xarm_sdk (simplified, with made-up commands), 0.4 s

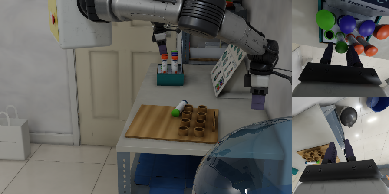R 480 -450 1072, 1 0 -100, -58 -81 0, 26. L 546 546 1018, 15 -8 -98, -37 -93 2, 39. Base. Camera -248 -1475 1528, 31 89 -34, 95 -33 0
right.set_servo_cartesian([480.0, -450.3, 1071.7, -179.8, -0.2, -35.6])
right.set_gripper_position(231)
left.set_servo_cartesian([546.4, 545.9, 1018.5, 178.8, -9.9, -21.7])
left.set_gripper_position(357)
base.move(0.0, 0.0, 0.0)

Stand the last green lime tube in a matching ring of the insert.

right.set_servo_cartesian([480.1, -450.0, 1071.9, -179.8, -0.2, -35.6])
left.set_servo_cartesian([527.9, 516.0, 1049.3, 179.5, -9.5, -28.7])
